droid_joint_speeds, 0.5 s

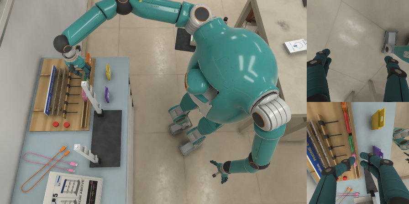R joints 96 60 -94 59 111 -82 -134, 571 -355 956, -6 4 -100, -86 50 8, 10, tips 0 -15 146, 12 13 146, -12 13 147. L joints 4 30 -69 41 -154 12 -41, 30 364 351, 0 0 -100, 2 -100 0, 126, tips 0 75 145, 12 -74 147, -12 -74 147. Torso joints 480. Base. Camera 532 294 1916, -20 -34 -92, -89 45 3

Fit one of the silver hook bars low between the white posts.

[0.00, 0.00, 0.00, -0.01, 0.00, 0.00, -0.01, 0.92, 0.000, 0.000, 0.000, 0.000, 0.000, 0.000, 0.000, 0.000, 0.000, 0.00, 0.00, 0.00, 0.01, 0.00, 0.01, 0.00, 0.00, 0.000, 0.000, 0.000, 0.000, 0.000, 0.000, 0.000, 0.000, 0.000, 0.000, 0.082, -0.083, 0.067]
